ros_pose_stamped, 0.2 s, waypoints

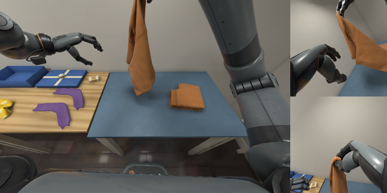R 577 22 1283, 26 73 -63, 95 -9 28, 0, tips 17 44 121, 24 57 125, 6 54 124, -13 49 121. L 539 246 1087, 40 -41 -82, -62 54 -57, 60, tips 17 -9 123, 27 -85 125, 6 -85 124, -16 -85 121. Base. Head 2 50. Camera 127 3 1300, 64 2 -77, 3 -100 0
right_pose: {position: {x: 0.5769, y: 0.0216, z: 1.2830}, orientation: {x: -0.627, y: -0.650, z: -0.391, w: 0.179}}
right_gripper: {position: 0.0000}
right_thumb: {thumb_x: 0.0173, thumb_y: 0.0440, thumb_z: 0.1208}
right_index: {index_x: 0.0243, index_y: 0.0566, index_z: 0.1247}
right_middle: {middle_x: 0.0056, middle_y: 0.0538, middle_z: 0.1241}
right_ring: {ring_x: -0.0127, ring_y: 0.0490, ring_z: 0.1211}
left_pose: {position: {x: 0.5386, y: 0.2459, z: 1.0871}, orientation: {x: -0.391, y: 0.871, z: -0.280, w: 0.102}}
left_gripper: {position: 0.0598}
left_thumb: {thumb_x: 0.0169, thumb_y: -0.0086, thumb_z: 0.1232}
left_index: {index_x: 0.0270, index_y: -0.0848, index_z: 0.1247}
left_middle: {middle_x: 0.0056, middle_y: -0.0850, middle_z: 0.1245}
left_ring: {ring_x: -0.0160, ring_y: -0.0848, ring_z: 0.1209}
base: {forward: 0.0000, left: 0.0000, turn_left: 0.000}
head: {pan: 0.034, tilt: 0.872}

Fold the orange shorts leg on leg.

right_pose: {position: {x: 0.5725, y: 0.0226, z: 1.2835}, orientation: {x: -0.605, y: -0.675, z: -0.386, w: 0.174}}
right_thumb: {thumb_x: 0.0211, thumb_y: 0.0686, thumb_z: 0.1075}
right_index: {index_x: 0.0224, index_y: 0.0382, index_z: 0.1159}
right_middle: {middle_x: 0.0056, middle_y: 0.0440, middle_z: 0.1191}
right_ring: {ring_x: -0.0128, ring_y: 0.0489, ring_z: 0.1211}
left_pose: {position: {x: 0.5395, y: 0.2458, z: 1.0861}, orientation: {x: -0.400, y: 0.868, z: -0.283, w: 0.079}}
left_gripper: {position: 0.0601}
left_thumb: {thumb_x: 0.0170, thumb_y: -0.0090, thumb_z: 0.1231}
left_index: {index_x: 0.0267, index_y: -0.0844, index_z: 0.1246}
left_middle: {middle_x: 0.0056, middle_y: -0.0846, middle_z: 0.1245}
left_ring: {ring_x: -0.0157, ring_y: -0.0845, ring_z: 0.1209}
head: {pan: 0.029, tilt: 0.871}
